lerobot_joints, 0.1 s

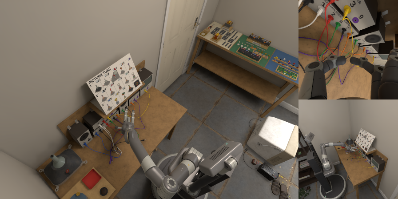R joints -91 61 -94 113 35 40 40, 648 121 144, 64 -41 -65, 23 -71 67, 9, tips 0 -18 158, 30 122 159, 0 14 160, -30 122 159. Torso joints 532. Camera 117 593 1460, 33 -49 -81, -77 -63 7
{"j1.pos": -91.4, "j2.pos": 60.6, "j3.pos": -93.7, "j4.pos": 112.8, "j5.pos": 34.8, "j6.pos": 39.9, "j7.pos": 39.8, "grip.pos": 6, "thumb_x.pos": 0.0, "thumb_y.pos": -17.7, "thumb_z.pos": 158.0, "index_x.pos": 30.3, "index_y.pos": 122.1, "index_z.pos": 159.3, "middle_x.pos": 0.0, "middle_y.pos": 14.5, "middle_z.pos": 159.8, "ring_x.pos": -30.3, "ring_y.pos": 122.1, "ring_z.pos": 159.3, "t1.pos": 532.0}

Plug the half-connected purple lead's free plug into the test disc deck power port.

{"j1.pos": -93.0, "j2.pos": 50.5, "j3.pos": -92.5, "j4.pos": 119.6, "j5.pos": 43.5, "j6.pos": 31.7, "j7.pos": 27.7, "grip.pos": 4, "thumb_x.pos": 0.0, "thumb_y.pos": -16.5, "thumb_z.pos": 157.8, "index_x.pos": 30.3, "index_y.pos": 124.1, "index_z.pos": 157.3, "middle_x.pos": 0.0, "middle_y.pos": 13.5, "middle_z.pos": 159.8, "ring_x.pos": -30.3, "ring_y.pos": 124.4, "ring_z.pos": 157.2, "t1.pos": 531.2}
